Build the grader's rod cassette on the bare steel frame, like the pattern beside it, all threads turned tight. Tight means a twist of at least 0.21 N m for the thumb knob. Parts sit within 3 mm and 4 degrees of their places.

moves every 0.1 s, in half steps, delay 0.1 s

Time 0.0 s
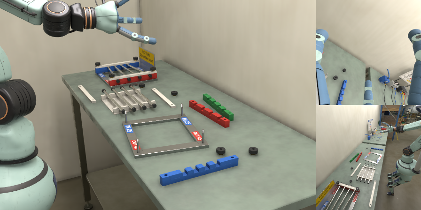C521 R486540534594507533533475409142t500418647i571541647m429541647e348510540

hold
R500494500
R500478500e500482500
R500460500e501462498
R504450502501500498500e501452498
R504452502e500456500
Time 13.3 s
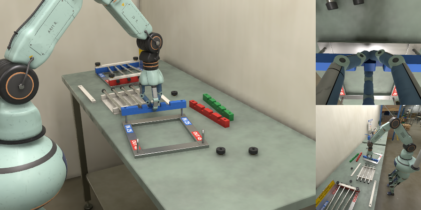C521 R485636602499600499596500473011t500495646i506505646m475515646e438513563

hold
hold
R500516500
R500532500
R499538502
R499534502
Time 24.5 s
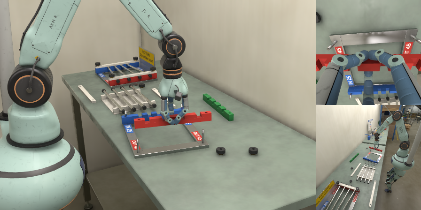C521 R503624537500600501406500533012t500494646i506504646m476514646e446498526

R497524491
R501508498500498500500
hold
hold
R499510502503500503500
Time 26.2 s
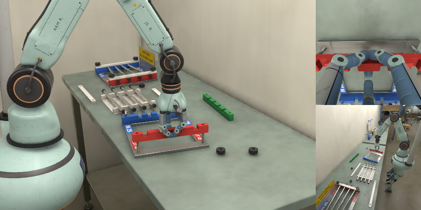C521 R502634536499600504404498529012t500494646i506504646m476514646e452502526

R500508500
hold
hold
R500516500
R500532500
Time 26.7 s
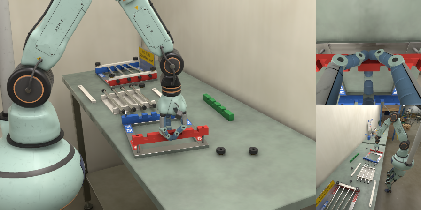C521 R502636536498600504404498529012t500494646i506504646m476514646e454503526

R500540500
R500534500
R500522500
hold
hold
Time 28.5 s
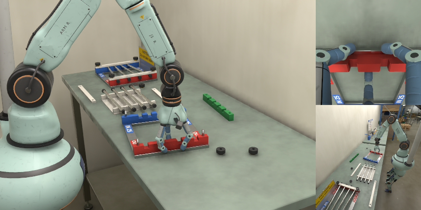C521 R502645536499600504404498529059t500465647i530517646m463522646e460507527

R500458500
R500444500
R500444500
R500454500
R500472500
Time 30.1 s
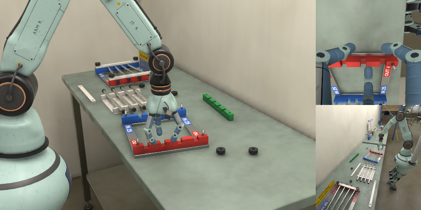C521 R492630519498600504404497529054t500465647i530517646m470518646e439500509

B473480499
B484488500
hold
hold
hold
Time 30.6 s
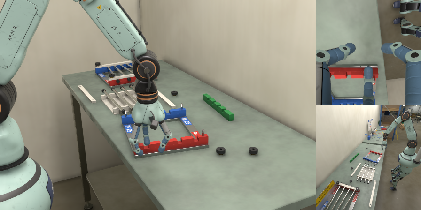C521 R484629505499600504405498530054t500465647i530517646m470518646e432500495

hold
hold
hold
hold
R494488517497496501500
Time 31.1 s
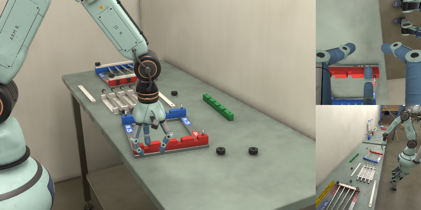C521 R485630506499600504404498530054t500465647i530517646m470518646e432500495

R487478540494490500500t500501499
R475482576490480499500t500505499i495497499m505497499
R463494606485470499500t500503500i498499500m503498500
R457500623484466497500t500503499i496498499m504498499
R455500629485466493500t500501501i499500501m501499501
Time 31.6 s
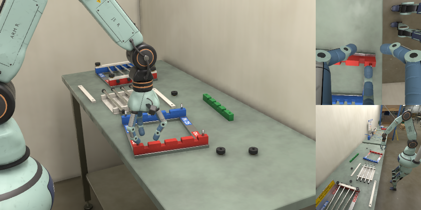C521 R480627520499600496401500516047t500469646i527516646m473516646e428498503

R455500629487468489500t500503499i497498499m503498499
R454500628488468485500t500501501i499499501m501499501
R453500630491470482500t500503499i496498499m504498499
R452502625496472480500t500501501i499499501m501500501
R452502625499474479500t500503499i497498499m504498499
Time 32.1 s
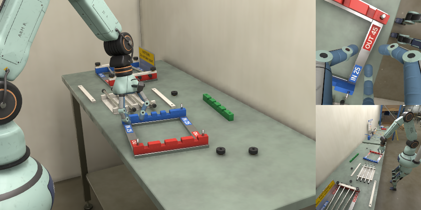C521 R467626554514598484402512485041t500471646i525514646m475514646e421501520

R452502625501476477500t500501501i499500501m501499501
R452502625506478477500t500503499i496498499m504497499
R452500625508480475500t500502501i499499501m500500501
R454500622512482477500t500503499i497498499m504498499
R455502624514484475500t500501501i499500501m500500501
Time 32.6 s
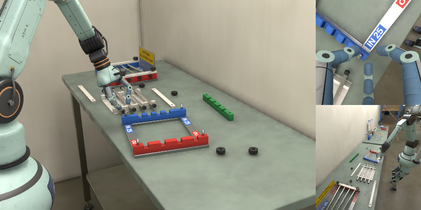C521 R455627588538592491412533465034t500475646i521512646m479512646e411507538

R455502624518488477500t500503499i496498499m505497499
R453502623522490478500t500502501i499499501m500500501
R455502622526490479500t500503499i497498499m504497498
R456504620528490480500t500499500i501500500m500500501
R460514613529492482500t500501500i500500501
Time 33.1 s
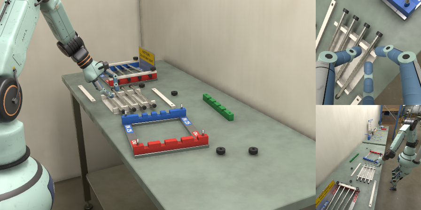C521 R443627623557581511426556463028t500478646i519511646m481511646e401517553

R465526598526494485500i500500501m499501501
R479540563518496491500
R493544527510498495500
R501530504
R503512499
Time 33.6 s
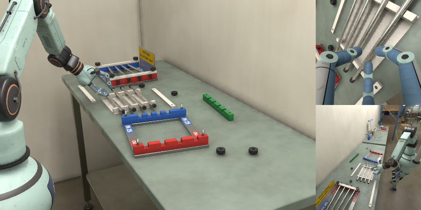C521 R435634644565571527435570472027t500479646i519511647m481511647e394530564

hold
hold
hold
hold
R505514497
R509528497500498500500
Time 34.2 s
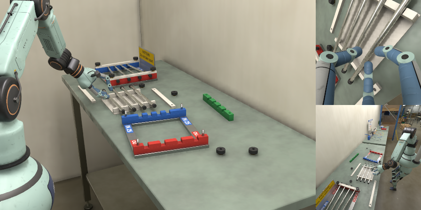C521 R435636644565571528435571472027t500479646i518511647m481511647e395531565

R511536499
R512534502
R512530502
R509524503
R506516502
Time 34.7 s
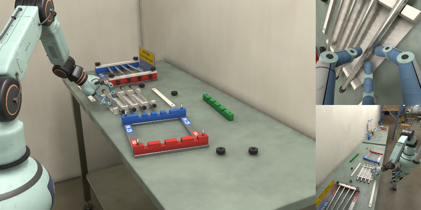C521 R438644644565571528435571471027t500479646i518511647m481511647e397536568

hold
hold
Rt500505500i495497500m505497500
hold
Rt500502500i495497500m505497500
Rt500499500i495497500m505497500
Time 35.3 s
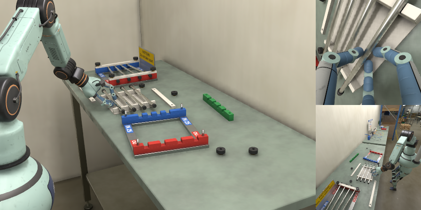C521 R439645645565571529435571472019t500482647i515508647m485508647e397537568

Ri495497500m505497500
Ri495497500m505497500
Ri494497499m506497499
Ri499500499m506497499
Rm506496499
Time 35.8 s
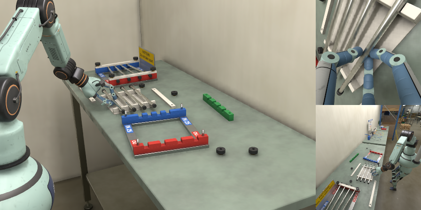C521 R439646645565571529435571471011t500480647i509506647m492506647e397537568

Rt500508497i492494496m507495496
R500500500t500513494i484490490m514491489
Rt500518491i479487485m519488484
Ri481488486
Rm518488486
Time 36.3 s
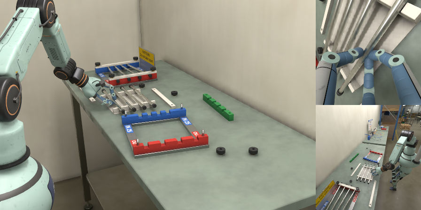C521 R439646645565571529435571471005t500482646i506504645m495504646e397537569

R498500499t500516492
hold
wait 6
R500470500
R500436500
R502406501501502503500
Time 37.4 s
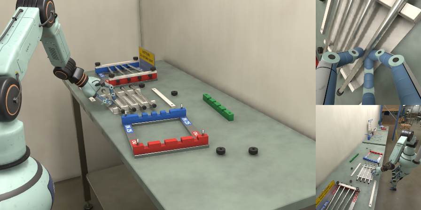C521 R438644645565571528435571471005t500482646i506504645m495504646e397536568

R505390497503506503500
R512392489511516510500
R518404483519526519500
R522428478525534525500
R523450476529540528500
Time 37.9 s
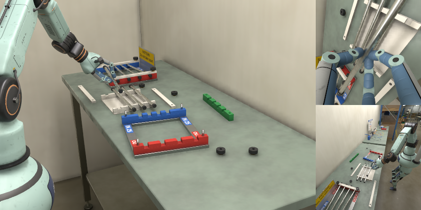C521 R441617643562574527427567485005t500482646i506504645m495504646e398520556

R523468476529542528500
R522478478529540526500
R522484478527542526500
R520488479527542526500
R520494479527542526500
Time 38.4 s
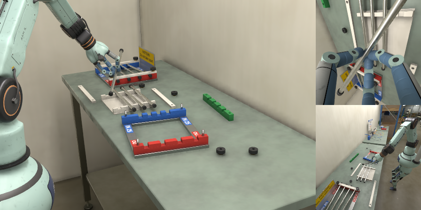C521 R446609636552581526416544531005t500482646i506504645m495504646e403512548

R522496478527544526500
R523498476525544525500
R523498476525544525500
R522500478525544525500
R522498478525544525500
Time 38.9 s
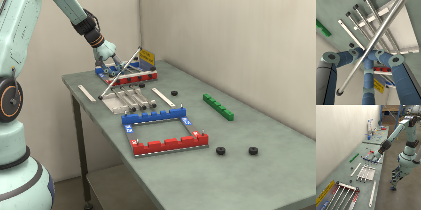C521 R452608631543586528430512571005t500482646i506504645m495504646e407508542

R522498478524544523500
R523498476523546525500
R523498476522546524500
R522498478524546523500
R520500477522546522500
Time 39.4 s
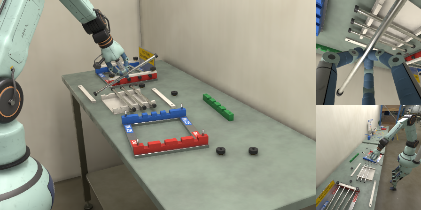C521 R458608625535588531468480593005t500482646i506504645m495504646e411506537

R521498475522546524500
R520498477522546524500
R522498478522546522500
R522498478522546522500
R521500475522548522500
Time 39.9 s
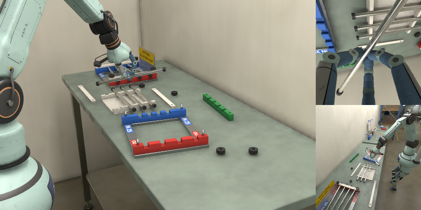C521 R464608619530588536515459590005t500482646i506504645m495504646e414504532

R520498477522548522500
R520498477522548522500
R521498475522548522500
R520500477522546522500
R520500477520546521500
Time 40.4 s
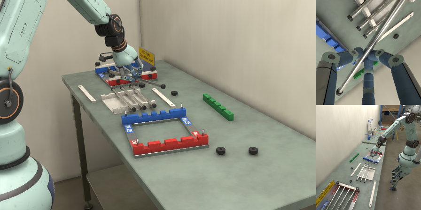C521 R469608613529587541561451562005t500482646i506504645m495504646e416502528

R520498477520548521500
R520498477522548522500
R520498477522548522500
R523500476522548522500
R520500477523548520500
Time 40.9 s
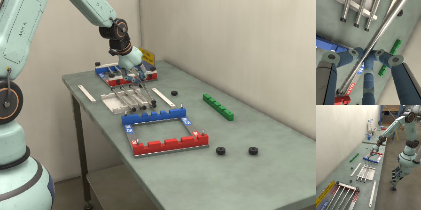C521 R475608607530584545589459518005t500482646i505504645m495504646e418501524

R520498477521548520500
R520498477521546520500
R523498476523548520500
R521500475523548520500
R520500477523546520500
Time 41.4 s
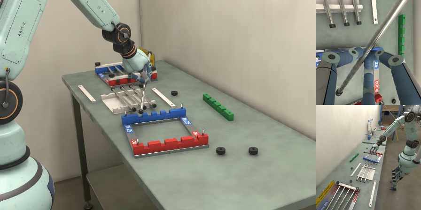C521 R481608601535581547592479468005t500482646i505504645m495504646e419500521

R522500478523548520500
R521500475525548519500
R521500475523548518500
R521498475523548518500
R521500475525548519500
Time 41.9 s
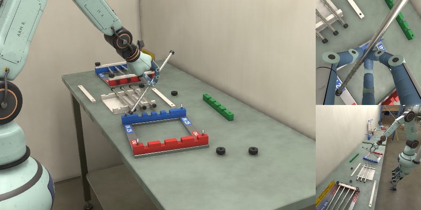C521 R487608595541578548570506429005t500482646i505504645m495504646e420500519

R521500475526548517500
R523500476526548517500
R523500476526548517500
R521500475526546517500
R521500475527546515500
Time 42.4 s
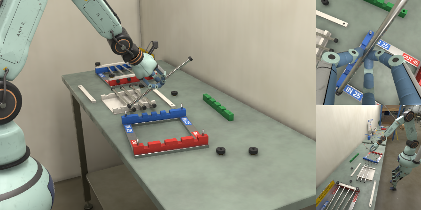C521 R493608589549574545529535411005t500482646i505504645m495504646e421499517

R520500477527548513500
R522500478527548513500
R522500478529548514500
R522504478529546514500
R524508478527546513500
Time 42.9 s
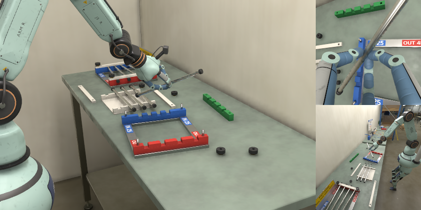C521 R500608582558571540483558420005t500482646i505504645m495504646e422500517

R524514478528548511500
R525524477528548509500
R523540474528548509500
R521556473527546509500
R516576478523536506500
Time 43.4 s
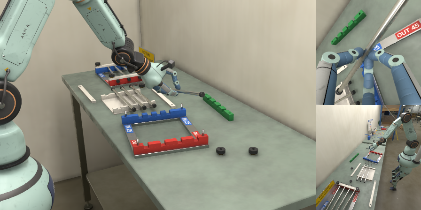C521 R507614576566569530447571454005t500482646i505504645m495504646e426503520

R509588486518526504500
R500582494512512502500
R496566501
R496538501502500501500
R497512501
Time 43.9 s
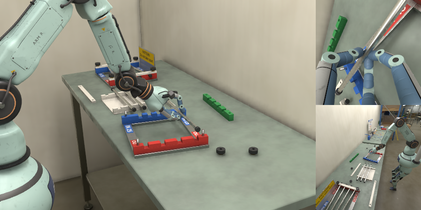C521 R509635573570567526437574476005t500482646i505504645m495504646e437516529

hold
hold
R499510496
R498520493497498501500
R497524495
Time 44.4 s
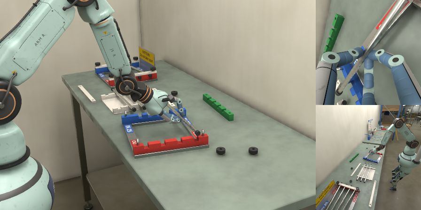C521 R509638572569567526437574476005t500482646i505504645m495504646e439517530

R498520499500498500500
R498520499
R500518500
hold
R498502499
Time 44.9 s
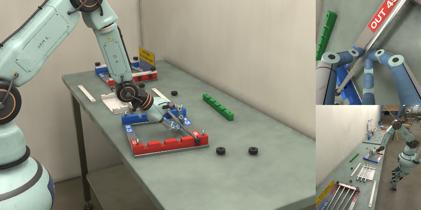C521 R508644572569568527437574475005t500482646i505504645m495504646e442521532

hold
hold
Rt500509496i491494494m510494494
R500498500t500501500i499500500m501500500
Rt500498500i502501500m498501500
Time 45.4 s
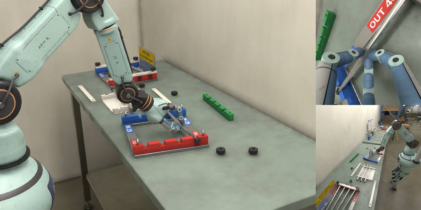C521 R508644572569568527437574475006t500481646i506504645m495504646e442522532

Rt500496500i503502500m497502500
Rt500491500i512506500m487506500
Rt500491500i512506501
Rt500497500i510505501m489505500
Rt500503500
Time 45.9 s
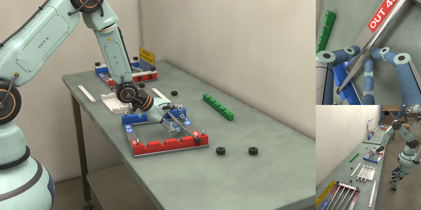C521 R508644572569568527437574475026t500473647i515510646m485509647e442521532

Ri503501500
Rt500503500
R491486497
R477468492
R472442497
